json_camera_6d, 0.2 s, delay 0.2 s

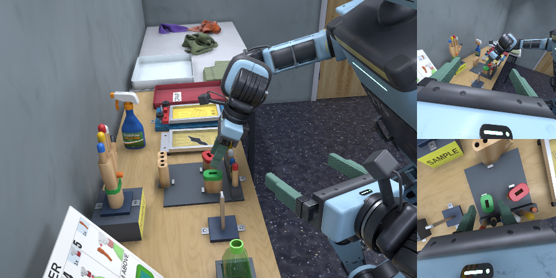R 17 45 951, -37 80 48, 3 -50 86, 49. L 145 49 550, -46 -36 81, 89 -22 41, 110. Base. Camera 636, -5 -86 -51
{"right": {"position": [0.017, 0.045, 0.951], "rotation": [-0.930, -0.330, -0.162, 0.028, -0.503, 0.864], "gripper": 0.049}, "left": {"position": [0.145, 0.049, 0.550], "rotation": [-0.027, -0.906, -0.423, 0.886, -0.218, 0.409], "gripper": 0.110}, "base": [0.000, 0.000, 0.000]}

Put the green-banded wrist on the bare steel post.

{"right": {"position": [0.017, 0.049, 0.952], "rotation": [-0.929, -0.336, -0.157, 0.042, -0.514, 0.857], "gripper": 0.049}, "left": {"position": [0.145, 0.049, 0.550], "rotation": [-0.027, -0.905, -0.424, 0.886, -0.218, 0.409], "gripper": 0.110}, "base": [0.000, 0.000, 0.000]}
